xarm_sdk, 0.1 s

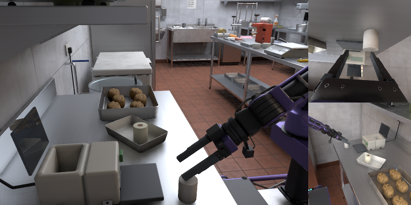R 569 268 74, 79 -5 -62, 6 100 0, 67. Camera 716 796 459, -12 -93 -36, -99 13 0
arm.set_servo_cartesian([569.4, 268.3, 74.1, -179.7, 52.0, 176.9])
arm.set_gripper_position(717)

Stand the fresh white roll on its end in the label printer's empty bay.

arm.set_servo_cartesian([570.4, 268.1, 66.8, -179.8, 52.0, 177.0])
